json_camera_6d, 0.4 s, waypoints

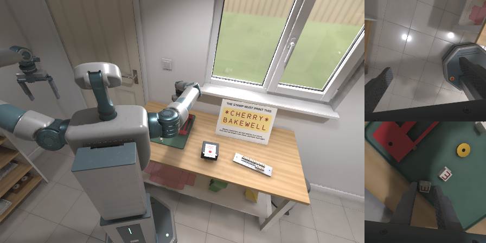R -30 -106 1685, -4 74 67, -92 23 -31, 32. L -809 -143 1080, -4 74 67, 98 -9 16, 128. Base. Camera 1112, 4 -74 -67
{"right": {"position": [-0.030, -0.106, 1.685], "rotation": [0.382, 0.635, -0.671, -0.923, 0.229, -0.308], "gripper": 0.032}, "left": {"position": [-0.809, -0.143, 1.080], "rotation": [-0.177, -0.669, 0.722, 0.983, -0.093, 0.156], "gripper": 0.128}, "base": [0.000, 0.000, 0.000]}

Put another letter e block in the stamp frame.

{"right": {"position": [-0.030, -0.090, 1.700], "rotation": [0.374, 0.638, -0.673, -0.927, 0.225, -0.302], "gripper": 0.032}, "left": {"position": [-0.810, -0.143, 1.081], "rotation": [-0.177, -0.669, 0.722, 0.983, -0.092, 0.156], "gripper": 0.128}, "base": [0.000, 0.000, 0.001]}
